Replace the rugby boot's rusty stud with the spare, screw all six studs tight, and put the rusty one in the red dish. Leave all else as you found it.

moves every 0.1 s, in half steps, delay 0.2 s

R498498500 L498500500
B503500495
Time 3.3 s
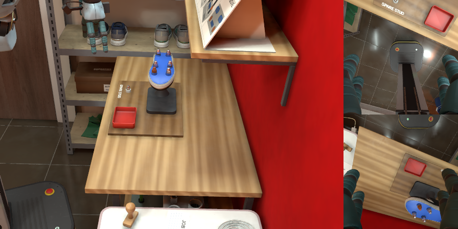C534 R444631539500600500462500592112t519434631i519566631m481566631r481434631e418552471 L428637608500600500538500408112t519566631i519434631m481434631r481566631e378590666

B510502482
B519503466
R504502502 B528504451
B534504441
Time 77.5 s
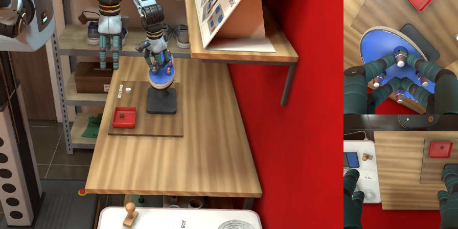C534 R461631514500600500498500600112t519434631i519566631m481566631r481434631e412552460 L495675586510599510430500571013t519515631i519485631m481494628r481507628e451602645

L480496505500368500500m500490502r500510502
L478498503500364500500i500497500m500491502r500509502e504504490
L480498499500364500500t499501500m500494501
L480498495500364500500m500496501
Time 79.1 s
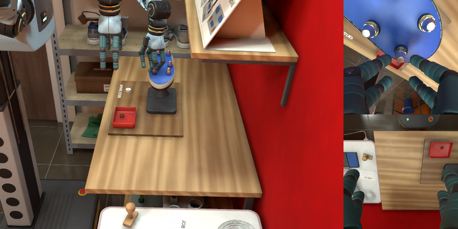C534 R461631514500600500498500600112t519434631i519566631m481566631r481434631e412552460 L489673580489599491569501427024t518520631i519480631m481479631r481521631e451604646

L516498499500364500500
L516498503500364500500
L516500505500364498500
L514500509500364498500
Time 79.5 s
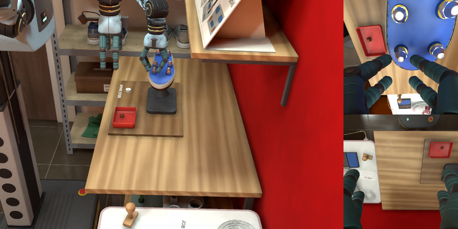C534 R461631514500600500498500600112t519434631i519566631m481566631r481434631e412552460 L492673579499599487600501501024t518520631i519480631m481479631r481521631e450604648

L513498511500364498500
L509504514498376500500
L505518514498394500500e505500488
L503522512500426500500
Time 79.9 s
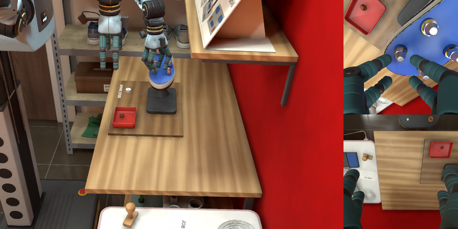C534 R461631514500600500498500600112t519434631i519566631m481566631r481434631e412552460 L495673580510599491568500573024t518520631i519480631m481479631r481521631e450603649

L500516506500458500500
hold
hold
hold
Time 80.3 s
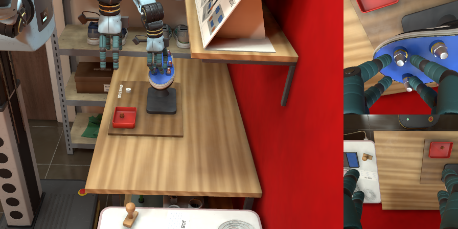C534 R461631514500600500498500600112t519434631i519566631m481566631r481434631e412552460 L497676582513599496524501597024t518520631i519480631m481479631r481521631e450603648

hold
Lt500495500i500505500m500504500r500494500
hold
Lt500495500i500505500m500504500r500494500
L496498502500504500500t500495500i500505500m500504500r500495500
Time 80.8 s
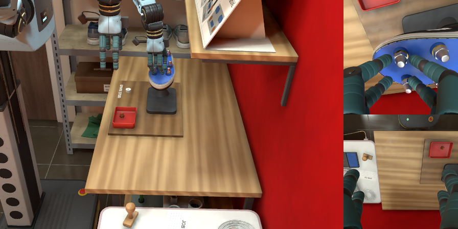C534 R461631514500600500498500600112t519434631i519566631m481566631r481434631e412552460 L496676582513599496522501598020t518518631i519482631m481481631r481518631e450603647

L496498498500524500500t501500500i500505500m500504500
L494498494500550500500t500501500i500501500m500504500
L492500490500584500500t500497499i500505498m500502499r500496498
L489500488500610498500t500492497i500510496m500507497r500491496
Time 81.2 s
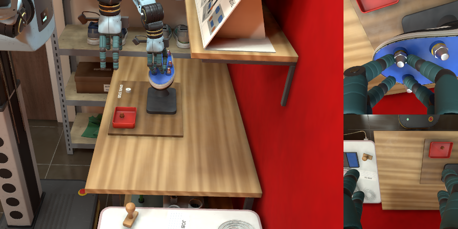C534 R461631514500600500498500600112t519434631i519566631m481566631r481434631e412552460 L496676582513599495529501596014t519515631i519485632m481485631r481512631e450603648

L485500489500626498500t500488496i500515494m500512495r500487494
L484498491500634500500i500515493r500489495
L480498493500636500500i500516493
L478498497500638500500
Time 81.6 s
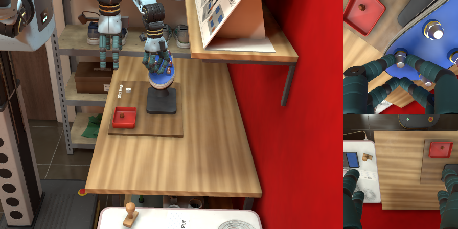C534 R461631514500600500498500600112t519434631i519566631m481566631r481434631e412552460 L495676579508599489581500558012t519514631i519486631m481492628r481505628e450604648

L478498501500638500500
L478498505498636500500
L480498509498636500500
L483498513500636500500
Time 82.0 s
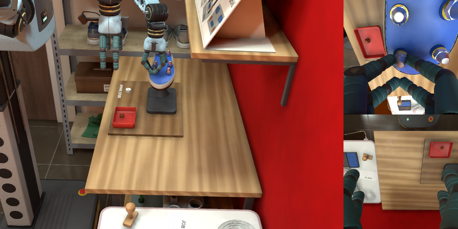C534 R461631514500600500498500600112t519434631i519566631m481566631r481434631e412552460 L491676579497599487598501480012t519514631i519486631m481492628r481505628e450605648

L485500515500636500500
L487500517500636500500e505494484
L491498518500636500500e505492484
L495498520500638500500e505492484
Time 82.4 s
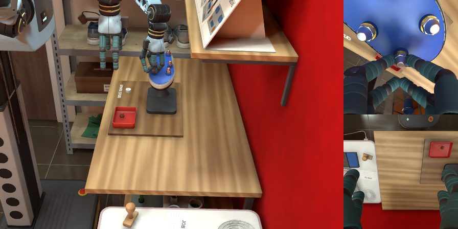C534 R461631514500600500498500600112t519434631i519566631m481566631r481434631e412552460 L488676580488599493553501415012t519514631i519486631m481492628r481505628e451606646

L499498520500638500500e505496484
L503498520500636500500e505492486
L507498518500636500500
L509498518500636500500
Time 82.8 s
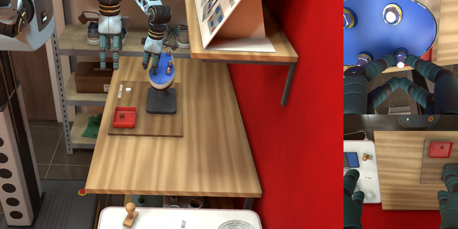C534 R461631514500600500498500600112t519434631i519566631m481566631r481434631e412551460 L488676584486599504473500404012t519514631i519486631m481492628r481505628e452605643

L513498513500636500500
L515500511500636500500
L516500507500636500500
L516498503500636500500
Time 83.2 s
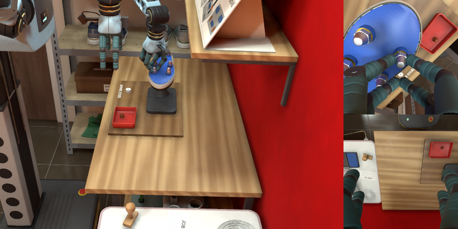C534 R461631514500600500498500600112t519434631i519566631m481566631r481434631e412552460 L490676587494599513412500453012t519514631i519486631m481492628r481505628e452604642

L516498499500636500500
L516498495500634500500
L512498493500618500500
L508498494500596500500
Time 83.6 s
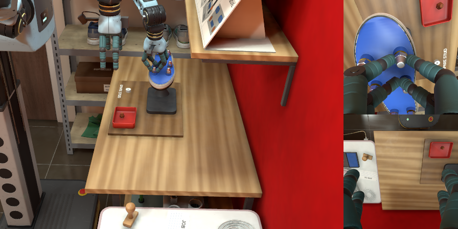C534 R461631514500600500498500600112t519434631i519566631m481566631r481434631e412552460 L493676587505599513406500533012t519514631i519486631m481492628r481505628e452602643

L504498496500560500500
L502498498500530500500
hold
hold
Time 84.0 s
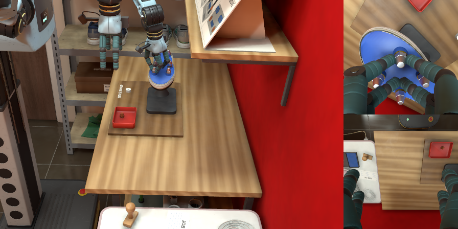C534 R461631514500600500498500600112t519434631i519566631m481566631r481434631e412552460 L495676586511599509435500576012t519514631i519486631m481492628r481505628e452602644

hold
L496488504498474498500t500493497i501512495m500505498r500495498
L492480506498446498500t500497499i500504498m500502499r500498499
L488476509498410498500t500501500i500499500m500499500r500501500e502486496
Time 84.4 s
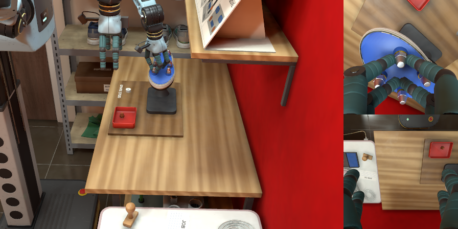C534 R461631514500600500498500600112t519434631i519566631m481566631r481434631e412552460 L495676586511599509436500577012t519514631i519486631m481492628r481505628e452602644

L482484509500386500500t500503500i500496500m500497500r500503500
L480492507500372502500t500506500i500493501m500495500r500505500
L480498503500366502500t500506500i500494500m500492501r500511501
L480498501500364500500i500496500m500492502r500511502
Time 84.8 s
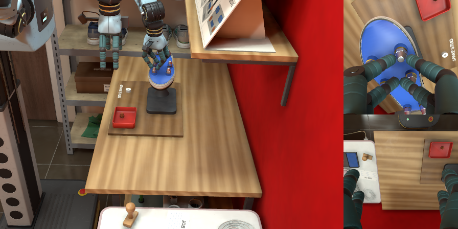C534 R461631514500600500498500600112t519434631i519566631m481566631r481434631e412552460 L493673587506599513406501533015t519516631i519484631m481490629r481507628e452600644

L480500497500362500500m500493502r500509502
L480498495500364500500r500506501
L482498491500364500500m500497501r500504501
L485498487500364500500
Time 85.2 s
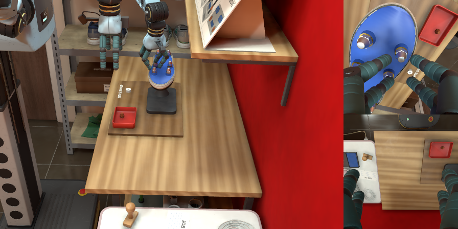C534 R461631514500600500498500600112t519434631i519566631m481566631r481434631e412552460 L490673587494599512411500454025t519521631i519480631m481482630r481518630e452602643

L487500485500362500500
L493500482500362500500m500499500e500502502
L497500482500364500500
L499498484500364500500
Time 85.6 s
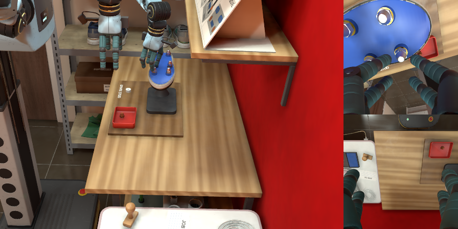C534 R461631514500600500498500600112t519434631i519566631m481566631r481434631e412552460 L488673584487599504474501403025t519521631i519479631m481480631r481520631e452604643

L503498484500364500500
L507498486500364500500
L509500488500364500500
L512500491500362500500
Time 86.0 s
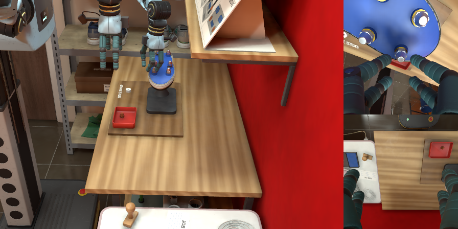C534 R461631514500600500498500600112t519434631i519566631m481566631r481434631e412551460 L488673581488599493553501415025t519521631i519479631m481479631r481521631e451604645

L514500493498362500500
L516498497498362500500
L516498499498364500500e498490506
L516498503500364500500e500484502
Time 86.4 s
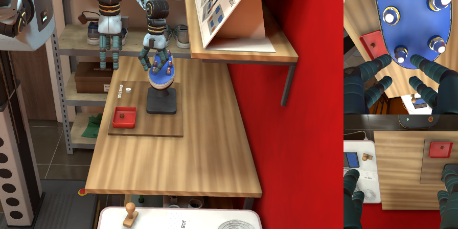C534 R461631514500600500498500600112t519434631i519566631m481566631r481434631e412551460 L491673579497599487598501481025t519521631i519479631m481479631r481521631e450604648

L516498507500364500500
L513500511500364500500
L513500513500366500500
L507512514500384500500
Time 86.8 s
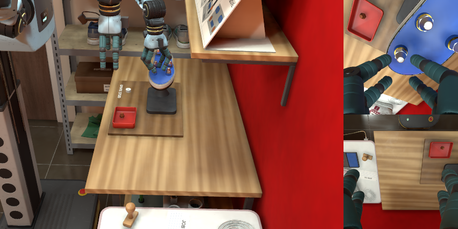C534 R461631514500600500498500600112t519434631i519566631m481566631r481434631e412552460 L495673579508599488581500559025t519521631i519479631m481479631r481521631e450602649

L505520512500406500500
L500520510500442500500
hold
hold
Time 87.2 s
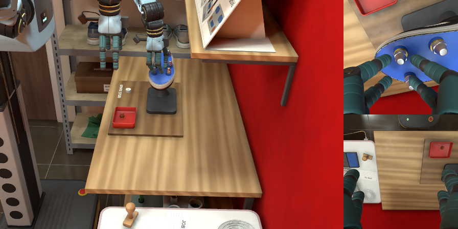C534 R461631514500600500498500600112t519434631i519566631m481566631r481434631e412552460 L496675582513599496527500596025t519521631i519479631m481479631r481521631e450601648

hold
hold
L498498500500498500500t500495500i500505500m500505500r500496500
hold
Lt500495500i500505500m500505500r500496500
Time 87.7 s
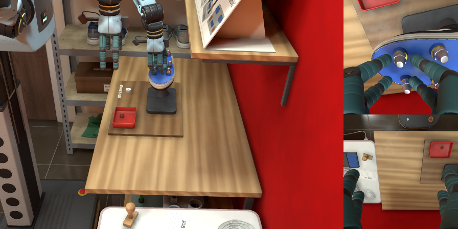C534 R461631514500600500498500600112t519434631i519566631m481566631r481434631e412552460 L496676582513599497521500598025t519520631i519479631m481479631r481521631e450602647

L496498500500502500500t500495500i500505500m500505500r500496500
L496500496500522500500t500496500i500505500m500505500r500496500
L494500494500550500500t500501500i500500499r500496500
L492500490500586500500t500496498i500507497m500505498r500495498
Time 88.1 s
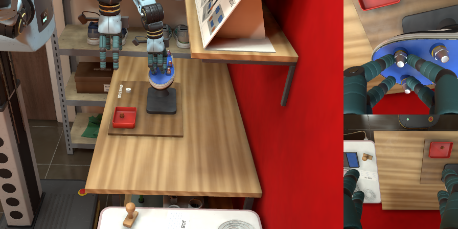C534 R461631514500600500498500600112t519434631i519566631m481566631r481434631e412552460 L496676582513599497521500598014t519515631i519484631m481486631r481516631e450602647

L487500487498618500500t500488495i500517493m500514493r500486494
L485498487498636500500t500481492i500527487m500523487r500478488
L481498489498644500500t500481491i500528485m500521488r500479488e498504502
L480498493500646498500t500481491i500528485e500502498
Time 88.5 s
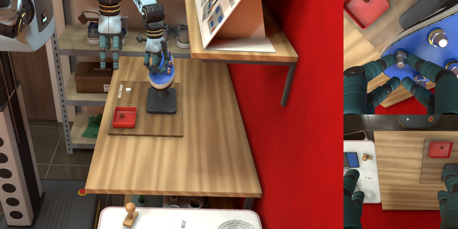C534 R461631514500600500498500600112t519434631i519566631m481566631r481434631e412552460 L495676580509599490568501574012t519514631i519486631m481494628r481507628e450603648

L478498497500646498500r500482490e502504494
L478498501500646500500e502506492
L478498505500646500500e503506488
L480498509500646500500e505502484
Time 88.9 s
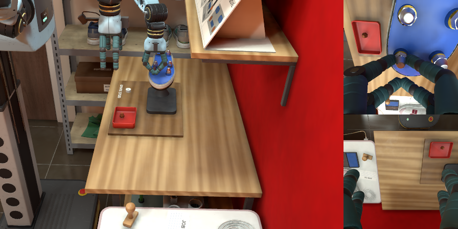C534 R461631514500600500498500600112t519434631i519566631m481566631r481434631e412552460 L491676579497599487599501485011t519513630i519486631m481496627r481506628e450604647

L483498513500646500500
L485498517500646500500
L489498519500646500500
L493498520500646500500
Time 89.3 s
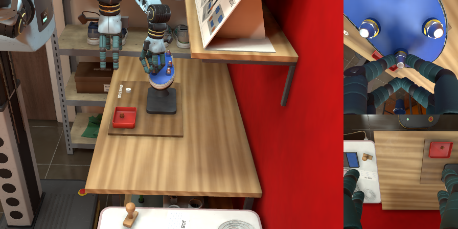C534 R461631514500600500498500600112t519434631i519566631m481566631r481434631e412552460 L489676580489599492561501420011t519513630i519486631m481496627r481506628e451604645

L497498522500646500500
L501498522500646500500
L505498520500642500500
L507498516500622500500
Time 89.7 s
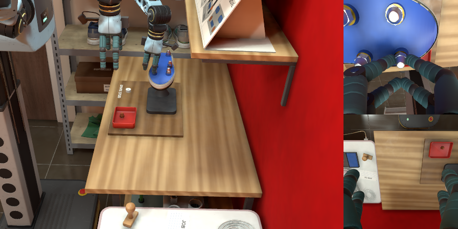C534 R461631514500600500498500600112t519434631i519566631m481566631r481434631e412552460 L488676584487599504478501403011t519513630i519486631m481496627r481506628e452605643

L507498512500598500500
L506498508500576500500
L504498506500562500500
L504498506500552500500
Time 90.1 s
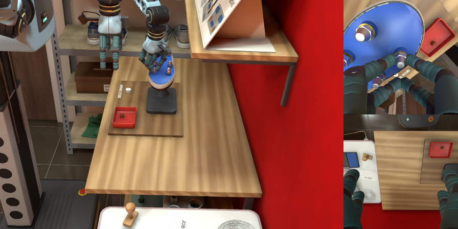C534 R461631514500600500498500600112t519434631i519566631m481566631r481434631e412552460 L489676586492599512420501440011t519513630i519486631m481496627r481506628e452604642

L504498504500546500500
L502498504500538500500
L502498502500532500500
L500498502500520500500
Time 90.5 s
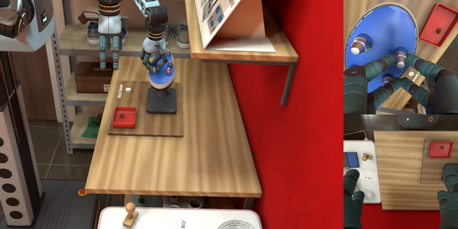C534 R461631514500600500498500600112t519434631i519566631m481566631r481434631e412552460 L491676587496599514405500468011t520513630i519486631m481496627r481506628e452603642

hold
hold
hold
L500498502500508500500
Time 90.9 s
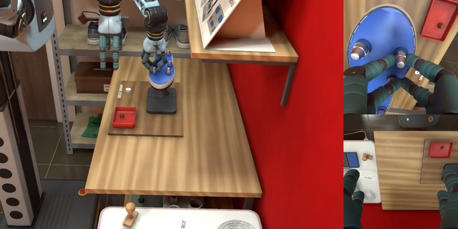C534 R461631514500600500498500600112t519434631i519566631m481566631r481434631e412552460 L491676587497599514402500479011t520513630i519486631m481496627r481506628e452603642

L500498504500514500500
Li501529485
L500498502498508500500i501529485
Li501529485
Li502529484
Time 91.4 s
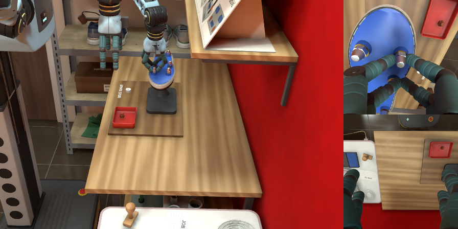C534 R461631514500600500498500600112t519434631i519566631m481566631r481434631e412552460 L491676587498599514401500484011t520513630i519486631m481496627r481506628e452603642

L498498502i502529484
Li502529484
L496494502500490500500t499490496i501515493m500509495r500491495
L494482502500470500500t500501500i500501500m500499500r500499500e500488500
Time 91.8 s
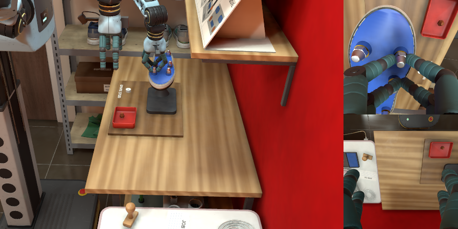C534 R461631514500600500498500600112t519434631i519566631m481566631r481434631e412552460 L491676587498599514401500485011t520513630i519486631m481496627r481506628e452603642

L490478500500444500500t500502500i500498500m500498500r500502500
L488478497500418500500t500504500i500496500m500496500r500504500
L484488495500402500500t500506500i500493500m500492501r500508501
L486496493500394500500t499505500i500495500m500490502r500509502
